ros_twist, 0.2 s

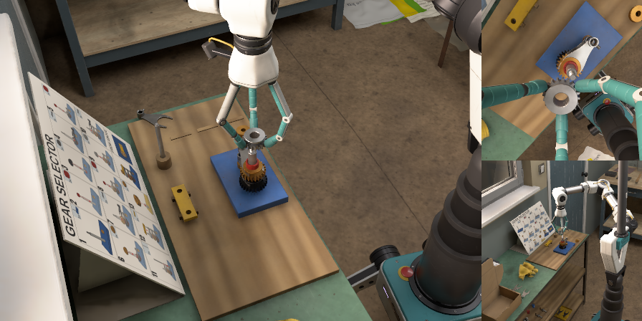R 510 -54 193, 0 0 -100, -95 -32 0, 39, tips 0 -27 199, 22 12 199, -22 13 198. Base. Camera 675 654 911, -13 -67 -73, -97 23 -4

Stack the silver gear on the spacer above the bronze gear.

twist: {linear: {x: 0.001, y: -0.058, z: -0.032}, angular: {x: 0.00, y: 0.00, z: 0.00}}
gripper: {position: 0.024}
thumb: {thumb_x: 0.000, thumb_y: 0.000, thumb_z: 0.000}
index: {index_x: 0.000, index_y: 0.000, index_z: 0.000}
middle: {middle_x: 0.000, middle_y: 0.000, middle_z: 0.000}
cmd_vel: {linear: {x: 0.000, y: 0.000}, angular: {z: 0.00}}
